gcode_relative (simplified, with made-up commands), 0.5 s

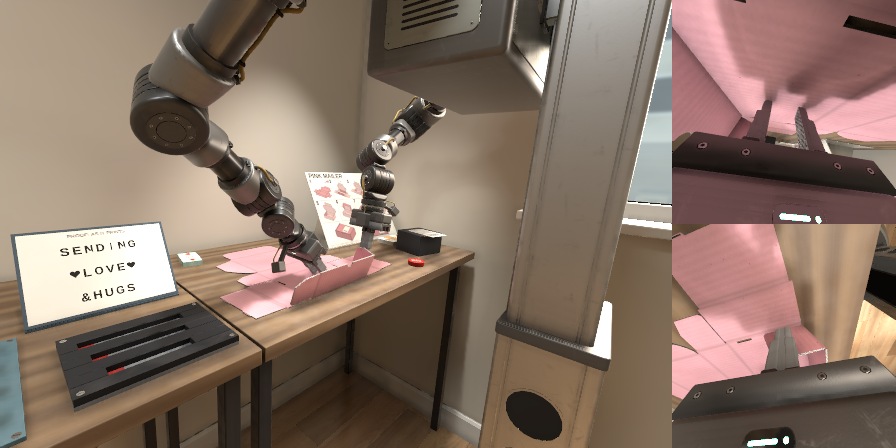R 348 -158 55, 0 18 -98, -100 3 1, 0. L 400 -30 18, -2 -65 -76, 100 -3 1, 34. Base. Camera -147 540 299, 64 -74 -19, -75 -66 5

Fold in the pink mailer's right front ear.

T1 G91 G1 X-7.7 Y49.0 Z-5.1 A8.6 B-0.5 C-0.1 S0.0
T2 G91 G1 X0.0 Y0.0 Z0.0 A0.0 B0.0 C0.0 S34.6
